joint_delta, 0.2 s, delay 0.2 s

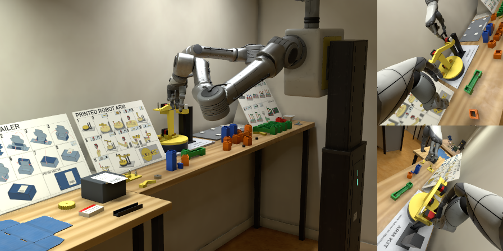R joints 76 25 -60 72 96 -65 -33, 710 61 255, 0 -1 -100, 3 100 -1, 17, tips 15 27 134, 16 72 135, 7 48 68, -11 47 61. L joints 16 62 -12 134 61 -76 19, 532 314 252, 0 0 -100, -84 54 0, 58, tips 13 -13 134, 26 -88 135, 7 -88 135, -11 -43 71. Torso joints 816. Base. Camera -759 2057 604, 57 -80 -20, -82 -58 0

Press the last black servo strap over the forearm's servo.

R494496497498494505498485t500522494i503479494m500500500r500500500 L500500500500500500500499t500500500i500500500m500500500r500500500 B500500500
